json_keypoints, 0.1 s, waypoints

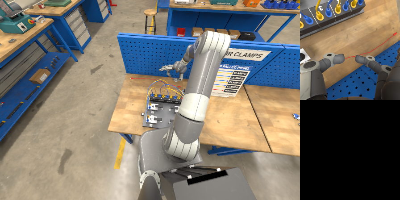R 633 -178 170, 1 41 -91, 70 65 30, 26, tips 0 -26 158, 30 124 157, 0 23 160, -30 125 157. Base. Camera 7 144 891, 51 -10 -85, -19 -98 0
{"arm": {"points": [631.8, -226.3, 279.6, 617.1, -192.5, 163.1, 649.4, -162.8, 176.8], "thumb": [0.0, -25.9, 157.6], "index": [30.3, 124.2, 156.9], "middle": [0.0, 23.4, 159.8], "ring": [-30.3, 125.0, 156.6]}, "base": [0.0, 0.0, 0.000]}

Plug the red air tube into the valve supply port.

{"arm": {"points": [708.5, -119.7, 265.7, 691.6, -109.2, 145.2, 711.0, -68.7, 154.7], "thumb": [0.0, -25.8, 157.6], "index": [30.3, 124.3, 156.8], "middle": [0.0, 23.3, 159.9], "ring": [-30.3, 124.6, 156.6]}, "base": [0.0, 0.0, -0.001]}
